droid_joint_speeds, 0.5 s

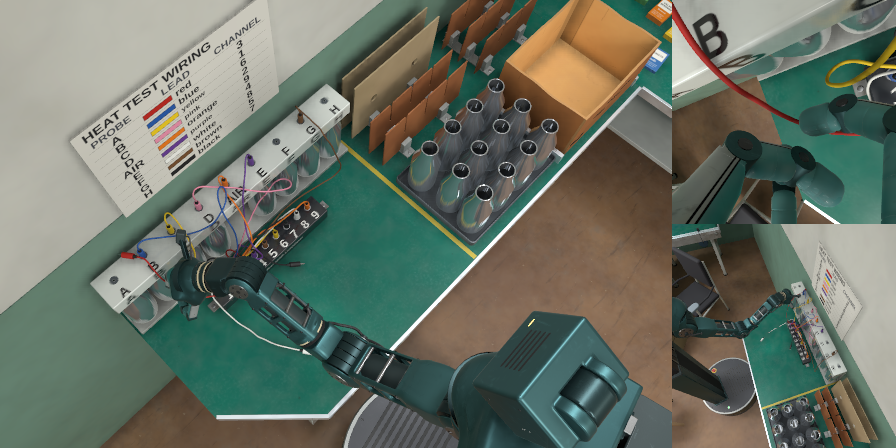R joints 0 35 90 25 -62 158, 695 69 193, 42 18 -89, -81 -36 -46, 31, tips 0 29 104, 18 10 136, -18 11 137. Torso joints 627. Base. Camera 204 224 1505, 21 -33 -92, -84 -54 1

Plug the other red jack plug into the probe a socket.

[-0.03, 0.05, -0.25, 0.01, 0.20, -0.05, 0.79, 0.000, 0.000, 0.003, 0.000, 0.000, 0.000, 0.000, 0.000, 0.000, 0.000, 0.000, 0.000, 0.000]
